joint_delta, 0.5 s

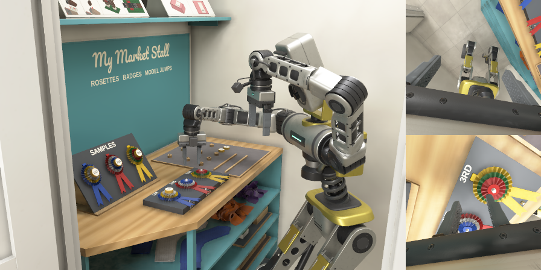R joints 84 55 -71 102 -91 104 138, 444 -268 949, 1 0 -100, -100 4 -1, 45. L joints 154 34 -110 100 143 -101 61, 313 135 1192, 0 0 -100, 0 -100 0, 110. Torso joints 348. Base. Camera 789 1346 1533, -23 -93 -27, -97 24 0

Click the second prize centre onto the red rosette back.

R459726530597530478376500 B500500500
